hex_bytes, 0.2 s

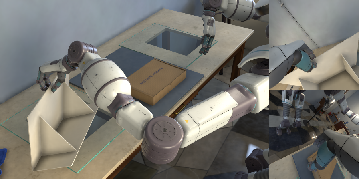R 355 891 1627, -25 96 8, -9 6 -99, 80, tips 21 8 153, 30 108 155, 6 108 154. L -373 761 1081, -24 97 4, 95 25 -19, 0, tips 22 -52 151, 29 -69 154, 7 -70 154. Base. Camera 1102, -2 59 81, 100 4 0

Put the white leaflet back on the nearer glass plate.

80080080080080080053C800800800800800800800800800A4584880B7FC8789DAFFB800800800800800800800800800800800800
